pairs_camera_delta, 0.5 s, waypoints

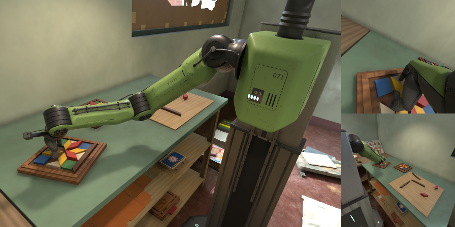R -431 146 806, -13 88 46, -56 -45 69, 18, tips 17 24 107, 17 70 108, 6 44 70, -10 41 62. Base. Camera 572, 9 -88 -47

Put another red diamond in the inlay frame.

position x=-1 y=-13 z=-4 rotation rx=+0.8 ry=+0.3 rz=-0.3 grip=+1 thumb thumb_x=+0 thumb_y=+0 thumb_z=+0 index index_x=+0 index_y=+0 index_z=+0 middle middle_x=+0 middle_y=+0 middle_z=+3 ring ring_x=+0 ring_y=-1 ring_z=+4 | base forward=+0 left=+0 turn_left=+0.0
